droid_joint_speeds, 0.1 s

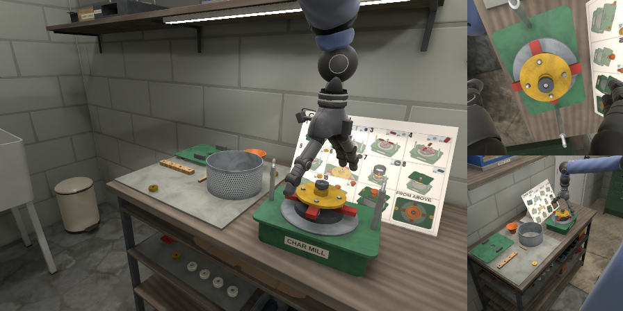R joints 106 45 -119 78 -75 14 125, 880 -469 163, 1 0 -100, 100 -4 1, 152, tips 0 -118 158, 15 118 160, -15 117 161. Torso joints 740. Base. Camera 351 -758 433, 61 71 -35, 76 -65 1

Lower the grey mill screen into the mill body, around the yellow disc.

[0.00, -0.01, 0.01, 0.01, 0.00, 0.00, 0.02, 0.00, 0.000, 0.000, 0.000, 0.000, 0.000, 0.000, 0.000, 0.000, 0.000, 0.000, 0.000, 0.000, 0.00]
